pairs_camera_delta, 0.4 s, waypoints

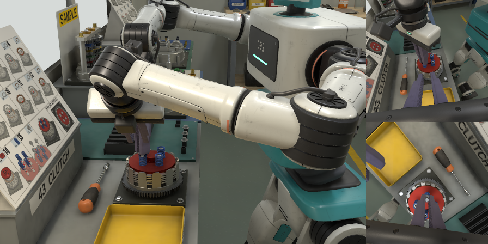R -96 60 1018, 0 93 37, -64 -29 72, 9. L -91 28 881, 4 40 92, 100 2 -5, 20. Base. Camera 549, 0 -93 -37

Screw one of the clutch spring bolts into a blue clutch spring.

R: position x=+0 y=+0 z=+0 rotation rx=+0.1 ry=+50.2 rz=+20.1 grip=-2 | L: position x=+0 y=+0 z=+0 rotation rx=-0.1 ry=-0.1 rz=+0.1 | base forward=+0 left=+0 turn_left=+0.0
